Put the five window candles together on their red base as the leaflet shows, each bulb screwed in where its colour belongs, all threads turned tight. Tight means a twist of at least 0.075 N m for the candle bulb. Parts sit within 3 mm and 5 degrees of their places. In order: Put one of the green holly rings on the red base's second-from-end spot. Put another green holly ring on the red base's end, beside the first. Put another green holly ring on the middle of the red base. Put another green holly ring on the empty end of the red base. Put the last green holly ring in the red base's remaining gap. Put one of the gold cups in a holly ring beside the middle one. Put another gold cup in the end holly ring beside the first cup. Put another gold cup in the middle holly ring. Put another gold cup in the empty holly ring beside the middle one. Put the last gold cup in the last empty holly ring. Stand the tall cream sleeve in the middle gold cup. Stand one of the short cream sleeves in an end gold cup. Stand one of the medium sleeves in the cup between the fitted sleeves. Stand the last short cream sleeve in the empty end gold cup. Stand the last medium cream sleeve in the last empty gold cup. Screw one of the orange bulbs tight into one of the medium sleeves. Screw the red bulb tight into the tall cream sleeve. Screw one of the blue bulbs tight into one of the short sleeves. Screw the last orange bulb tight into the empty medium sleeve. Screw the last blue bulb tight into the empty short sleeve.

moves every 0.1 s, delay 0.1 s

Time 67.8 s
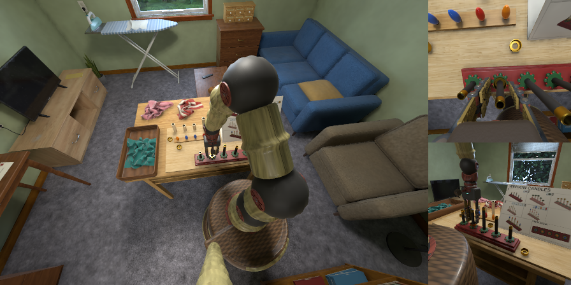C558 R497707352499600500599501512045e518547306

R499450500
R496456502499500499507
R488467505
R479478508
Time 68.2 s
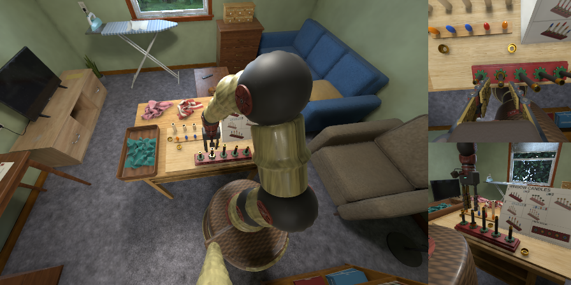C558 R495688353500600500599500512045e523539294

R467490512
R458498515
R452503517500500501500
R450506517
